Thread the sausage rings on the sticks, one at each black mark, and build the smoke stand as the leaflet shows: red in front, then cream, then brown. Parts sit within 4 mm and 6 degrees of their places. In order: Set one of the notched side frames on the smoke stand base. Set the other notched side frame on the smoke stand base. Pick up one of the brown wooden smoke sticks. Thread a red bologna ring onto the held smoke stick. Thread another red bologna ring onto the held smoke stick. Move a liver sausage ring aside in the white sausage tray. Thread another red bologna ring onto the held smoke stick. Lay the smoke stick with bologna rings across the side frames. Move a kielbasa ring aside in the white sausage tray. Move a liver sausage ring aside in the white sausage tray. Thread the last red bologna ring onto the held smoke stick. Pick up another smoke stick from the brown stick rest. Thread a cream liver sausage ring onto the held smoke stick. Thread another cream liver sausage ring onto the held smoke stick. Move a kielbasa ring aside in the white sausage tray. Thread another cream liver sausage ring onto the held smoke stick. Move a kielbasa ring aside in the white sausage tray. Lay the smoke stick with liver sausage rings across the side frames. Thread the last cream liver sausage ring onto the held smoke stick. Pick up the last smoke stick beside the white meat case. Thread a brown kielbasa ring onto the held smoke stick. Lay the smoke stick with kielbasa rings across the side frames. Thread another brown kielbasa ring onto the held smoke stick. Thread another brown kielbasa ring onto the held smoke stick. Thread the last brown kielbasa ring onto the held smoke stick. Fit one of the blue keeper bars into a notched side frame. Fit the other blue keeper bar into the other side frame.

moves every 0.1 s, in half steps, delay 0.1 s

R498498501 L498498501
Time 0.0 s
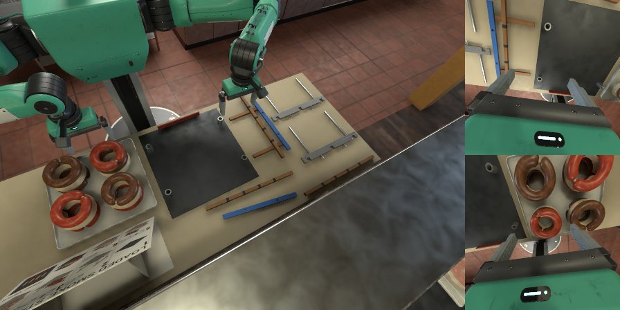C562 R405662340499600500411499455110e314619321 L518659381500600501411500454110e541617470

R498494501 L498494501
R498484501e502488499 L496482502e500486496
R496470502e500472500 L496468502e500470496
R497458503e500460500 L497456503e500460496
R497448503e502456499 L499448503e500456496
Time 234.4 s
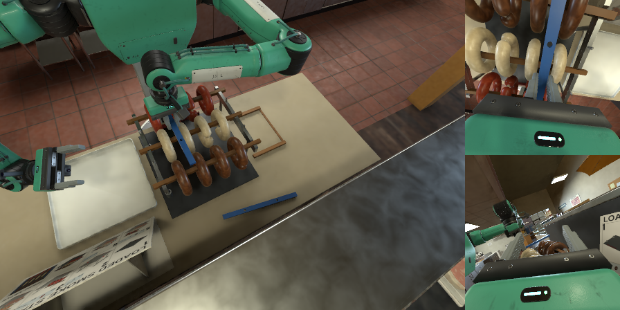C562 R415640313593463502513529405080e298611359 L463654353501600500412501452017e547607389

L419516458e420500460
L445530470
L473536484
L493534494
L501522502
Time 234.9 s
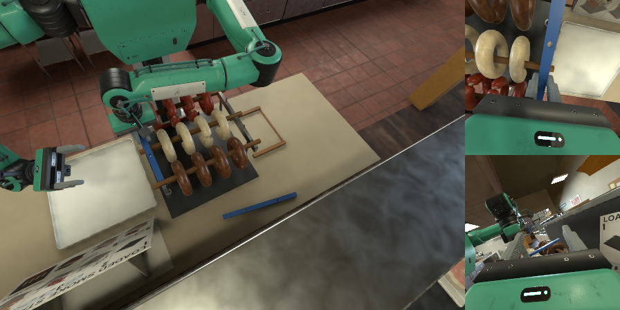C562 R415640313593463502513529405080e298611359 L443661343501600500412501452017e528610379

hold
hold
hold
hold
hold
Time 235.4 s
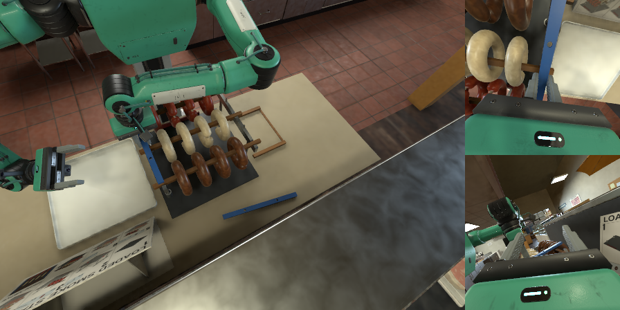C562 R415640313593463502513529405080e298611359 L443663343500600500412500452017e528611379

L503498503
L504498505
hold
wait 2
L501500502
L503504501
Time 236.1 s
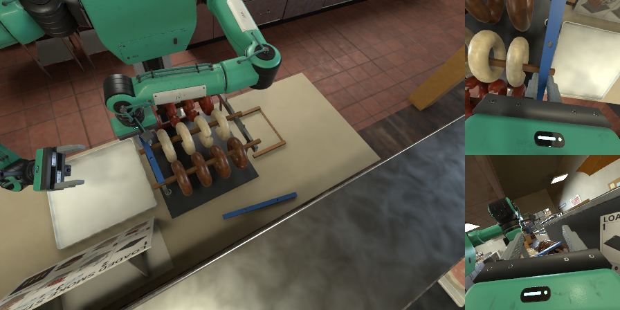C562 R415640313593463502513529405080e298611359 L443663343500600500412500452017e529611380

L504506498499500498500
L504508498
L501508502
L501508502
L501508502
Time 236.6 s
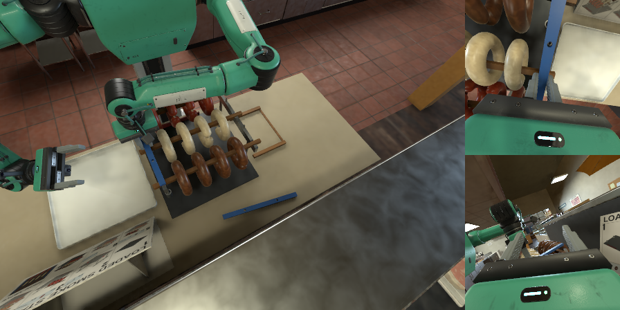C562 R415640313593463502513529405080e298611359 L444666342501600500412501452017e528612380

L502508504
L502508504
L503508501
L501510502
L502510504
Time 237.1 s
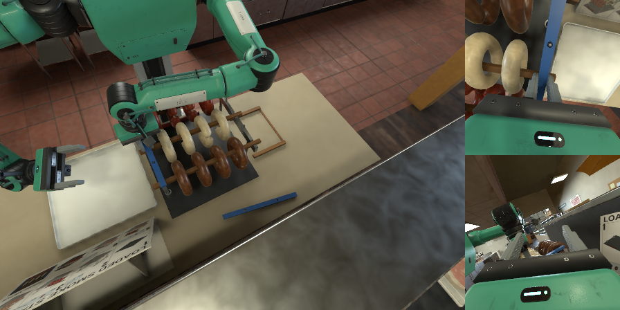C562 R415640313593463502513529405080e298611359 L444669342501600500412501452017e528614380

L502508504
L502504504
hold
hold
L501498502
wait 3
L502498504500500500517
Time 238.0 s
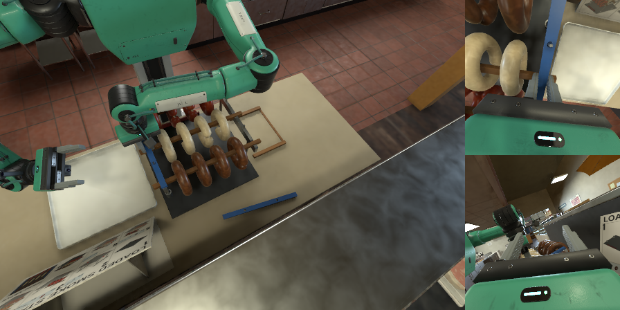C562 R415640313593463502513529405080e298611359 L444670342501600500412501452017e528615380

hold
hold
hold
L499496503
L499482503
L503464503500502500506
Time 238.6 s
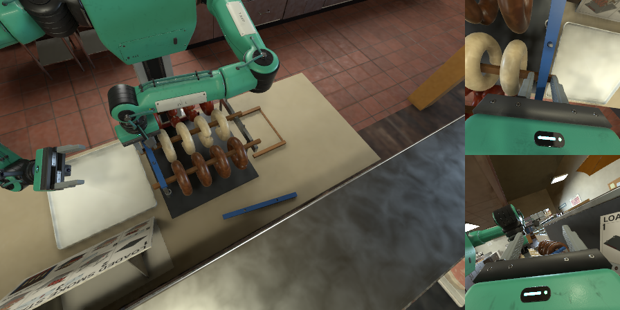C562 R415640313593463502513529405080e298611359 L444670342501600500412501452034e528615380

L515448500500508500500
L533442491500516500500
L564456482500530500500
L593470473499544498500
L608478468500554500500
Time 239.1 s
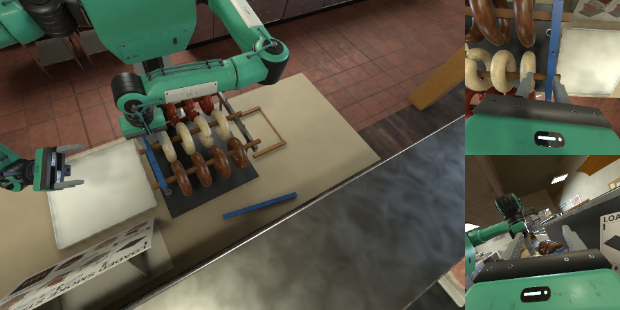C562 R415640313593463502513529405080e298611359 L454658339501600500405501468040e534609382

L612478466500556500500
L611476464499556498500e555480534
L611476464499556498500e551480534
L612480466500556500500e545484532
L614486465500558500500
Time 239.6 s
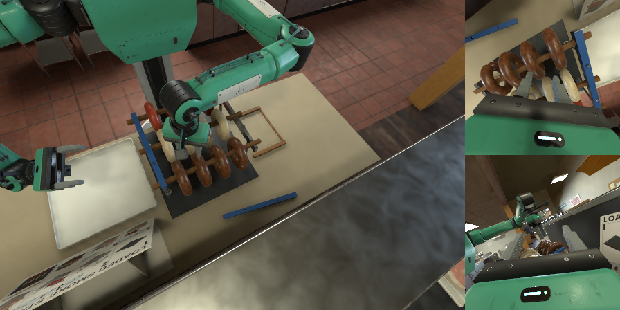C562 R415641313593463501513529405080e298610358 L485652329501600499402501520040e551604392

L616492465499558498500
L614502465499558498500
L610518467499556498500
L607534469499554498500
L599554470499550498500
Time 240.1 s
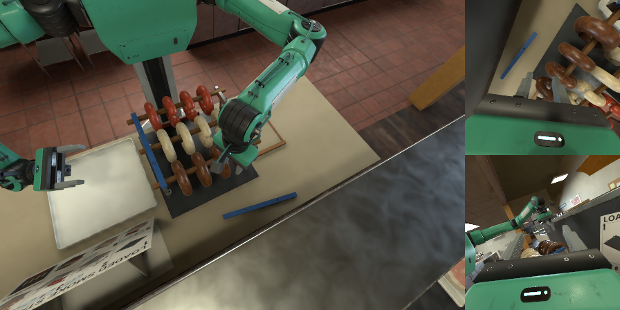C562 R415640313593463502513529405080e298611359 L515654319500600500426500568040e561604400

L587572473499544498500
L570590479499534498500e499536503
L556602483497528499500e496540500
L545608488497524499500
L540612491499520498500
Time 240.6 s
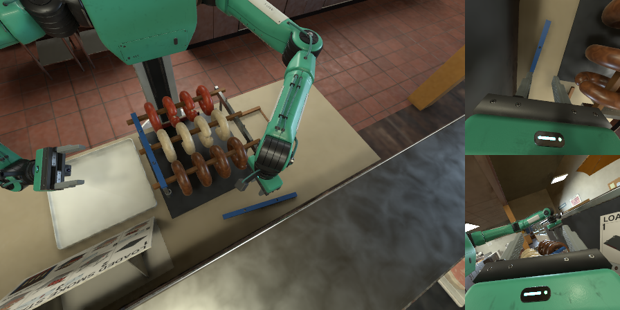C562 R415640313593463501513529405080e298611359 L536677313500600500454500589040e562613402

L533610491500518500500
L529606491498516501500
L522594494497512499500
L514578498499508498500e472534487
L506558499
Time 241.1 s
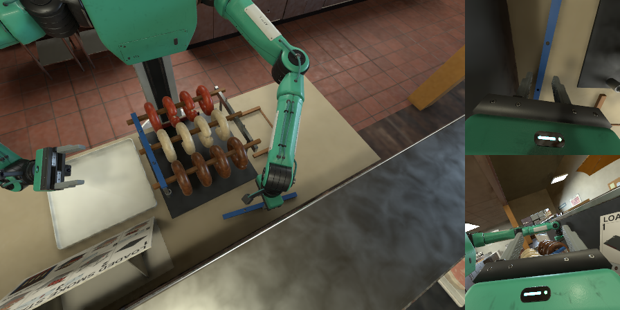C562 R415640313593464502513529405080e298611359 L544705310500600500467500595040e557628401

L502540499497502499500
L501520502
L501504502
L501498502500500500500
hold
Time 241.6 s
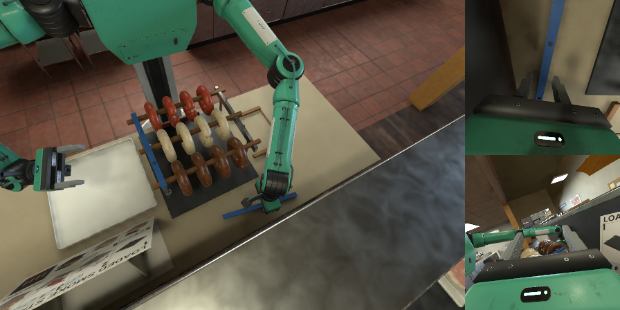C562 R415640313593463502513529405080e298611359 L545713310500600500469501595040e554632400

hold
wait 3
L499496503
hold
L499498503
hold
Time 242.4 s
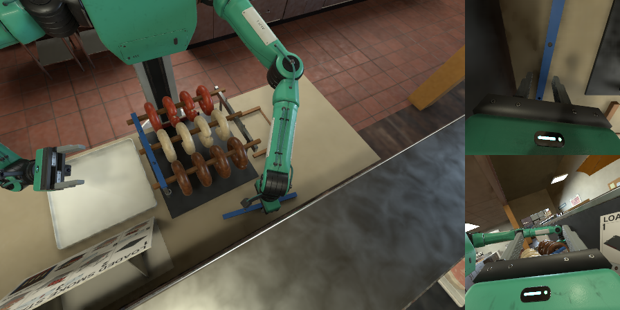C562 R415640313593463502513529405080e298611359 L544712310500600500469500595040e554632399

hold
L503510507
L504522509500498500500
L504526509
L501522506
L502512504
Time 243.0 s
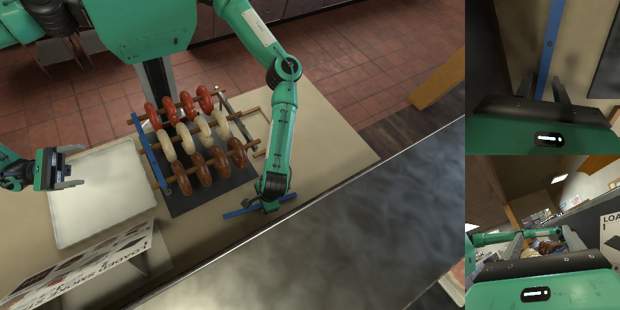C562 R415640313593463502513529405080e298611359 L545718311500600500468500595040e553635400

hold
hold
L500498504500500500460
hold
hold
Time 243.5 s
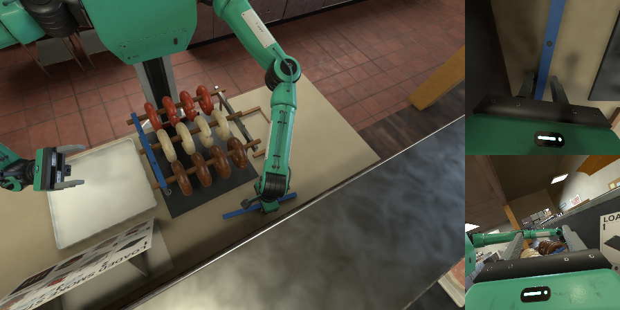C562 R415640313593463502513529405080e298611359 L545718311500600500468500595024e553635400

L501498502
hold
hold
L501476502
L502450504
L501420506500498500500e522462505
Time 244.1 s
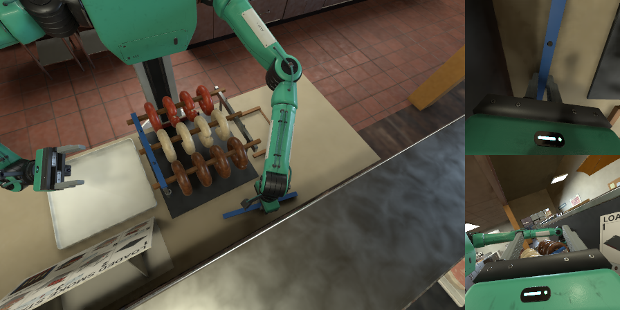C562 R415640313593463502513529405080e298611359 L545714311501600500468500595017e555633401

L496400511501494502500e528448509
L494382520501488502500e536442516
L489376529501482502500e538442520
L485376535501478502500
L484378542501474502500
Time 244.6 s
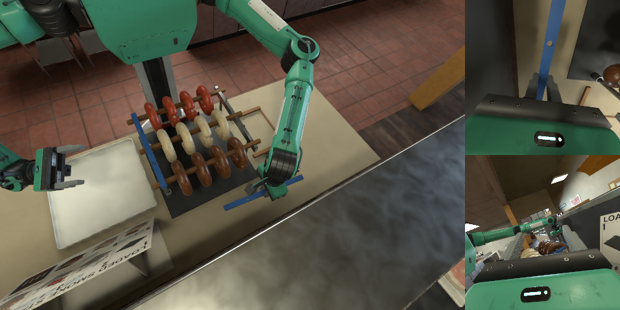C562 R415640313593463502513529405080e298611359 L543686315500600500458500591017e564621405

L478384554501464502500
L474394567500456500500e535454537
L469414580501446502500e535462543
L465434591501440502500e536472550
Re503502497 L464456595501436502500
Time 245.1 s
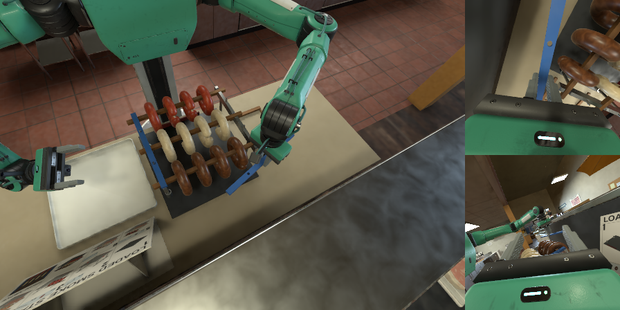C562 R415640313593463502513529405080e298611359 L536659332500600499425501567017e574608416

L464472595503436503500
L462484594503436503500
L462496594501436502500
L462496594501434502500
L463498596502434504500
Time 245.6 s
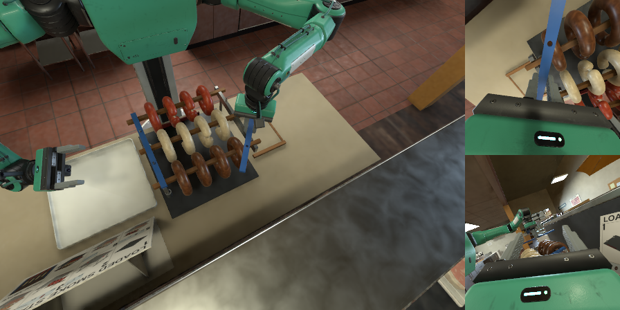C562 R415640313593463502513529405080e298611359 L526654356501600499401501512017e582605429

L463498596501436502500
L465502591503440501500
L471516575503448501500
L476530559501460502500
L485538535501478502500
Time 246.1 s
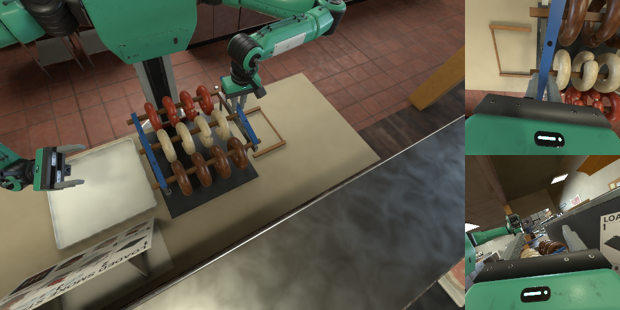C562 R415640314593463502513529405080e298611359 L517656379501600499409501459017e586607440

L494536516501492502500
L501522506
hold
L499498503
hold
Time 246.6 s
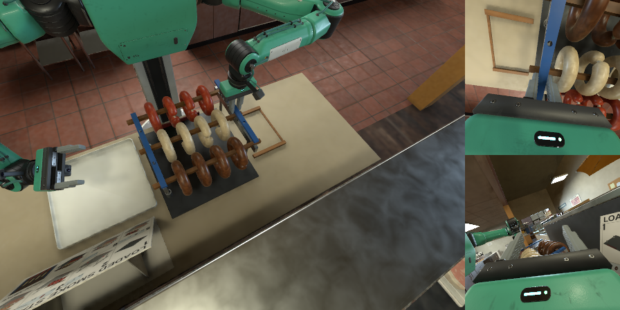C562 R415640313593463502513529405080e298611359 L516663382500600500412500453017e587611442

hold
hold
L501502502500498500500
L503506501
L504508500502498499500
L505508502
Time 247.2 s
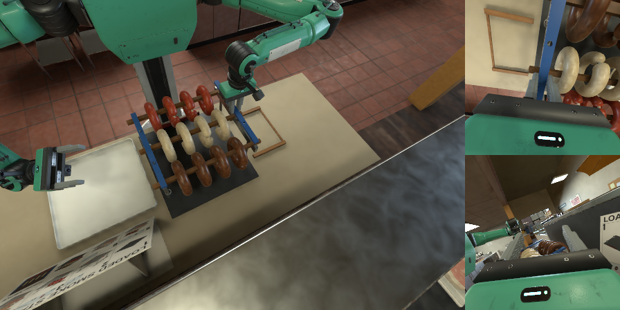C562 R415640313593463502513529405080e298611359 L516664381501600500412501452017e587611442

L503508503
L502508504e500498500
L499510503
L499510503
L501508502
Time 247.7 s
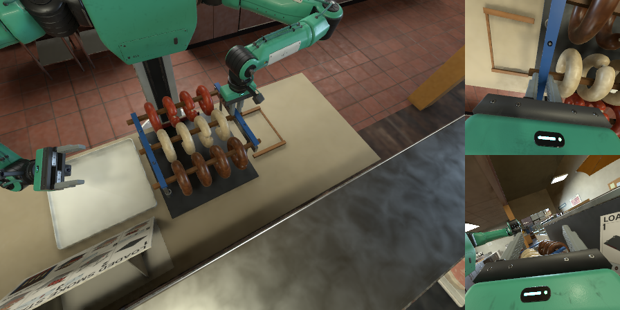C562 R415640314593463502513529405080e298611359 L517667381501600501412501452017e587612442

L501508502
L502510504
L500508504
L499504503
hold
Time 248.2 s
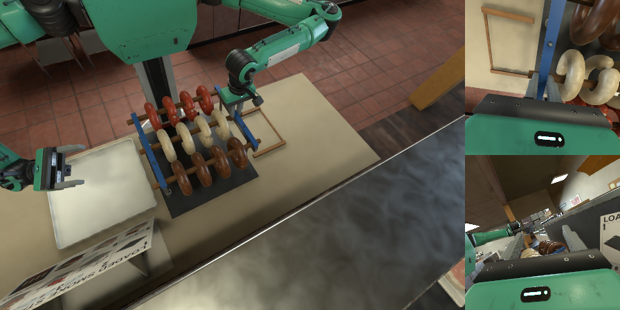C562 R415640313593463502513529405080e298611359 L517669381501600501412501452017e586613442

hold
L501498502
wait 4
L501500502500500500517
hold
hold
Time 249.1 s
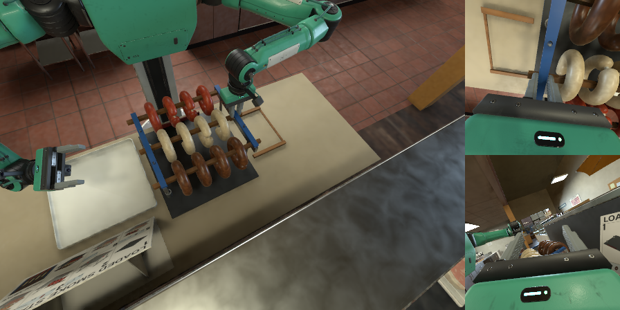C562 R415640314593463502513529405080e298611359 L517669381501600501412501452035e586613442

L500498504
L500490504
L502472504
L503452503500498500540
L507436506500498500540
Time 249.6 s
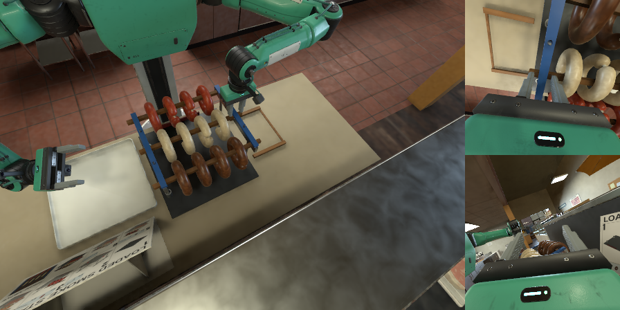C562 R415640313593463502513529405080e298611359 L517665381501600501412501452034e586612442

L519422513500500500540
L536410521500500500528
L545406526
L545410526e508458542
L539424522e506460537
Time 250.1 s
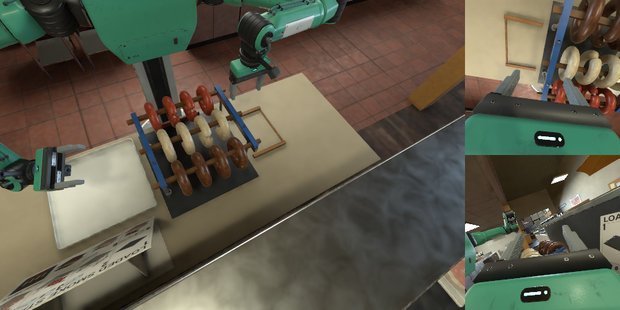C562 R415640314593463502513529405080e298611359 L526640386501600501413501451090e589600452

L527446516e503474525
L518468510e501490513
L509486505
L502496504
hold
